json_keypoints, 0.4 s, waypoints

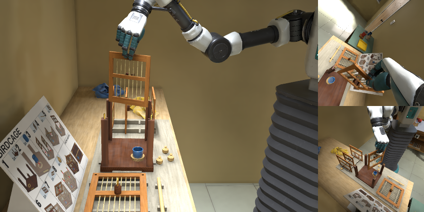R 636 -370 429, 13 -19 -97, 73 68 -4, 2, tips 15 37 126, 20 55 126, 4 54 125, -9 40 66, -21 39 59. Base. Camera 1132 508 621, -54 -76 -34, -82 56 5
{"arm": {"points": [620.9, -347.5, 546.1, 628.1, -377.9, 429.7, 644.2, -362.7, 428.8], "thumb": [15.0, 37.4, 125.6], "index": [20.4, 55.1, 125.8], "middle": [3.5, 53.9, 125.1], "ring": [-9.5, 40.0, 66.0], "little": [-21.3, 39.2, 59.3]}, "base": [0.0, 0.0, 0.000]}

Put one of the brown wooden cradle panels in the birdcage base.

{"arm": {"points": [640.3, -315.8, 549.5, 656.2, -340.9, 432.8, 665.7, -323.3, 432.0], "thumb": [14.5, 51.2, 121.3], "index": [20.3, 49.2, 123.8], "middle": [4.6, 47.0, 122.0], "ring": [-9.5, 39.9, 65.9], "little": [-21.1, 39.2, 59.3]}, "base": [0.1, -0.1, 0.000]}
